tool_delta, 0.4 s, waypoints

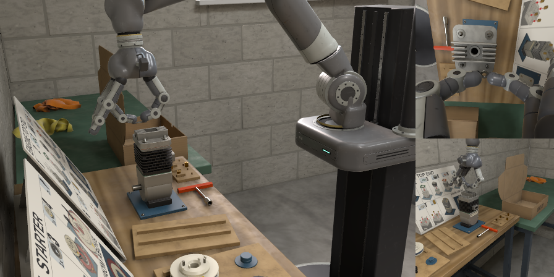R -173 308 1028, 6 99 -12, -92 1 -38, 8, tips 0 -17 157, 30 111 168, 0 14 160, -30 101 173. Base. Camera 1364, -1 33 95, 100 2 0

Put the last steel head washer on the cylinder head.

R505505500499501500492t500502499i500500500m500495498r500500500 B500500500
